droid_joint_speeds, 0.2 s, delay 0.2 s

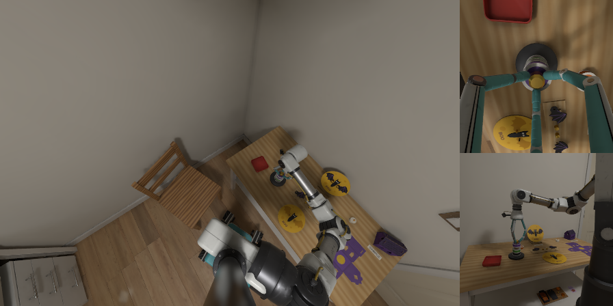R joints 49 23 -67 100 53 -100 127, 533 -37 116, 0 0 -100, 50 -87 0, 26, tips 0 -19 200, 17 10 200, -17 10 199. Torso joints 489. Base. Camera 30 28 1213, 37 24 -90, 54 -84 0

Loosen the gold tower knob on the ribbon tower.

[0.25, 0.10, -0.34, 0.03, 0.21, 0.22, -1.81, 0.95, 0.000, 0.020, -0.012, -0.050, -0.031, -0.020, 0.030, -0.017, -0.015, 0.005, 0.000, 0.000, 0.00]
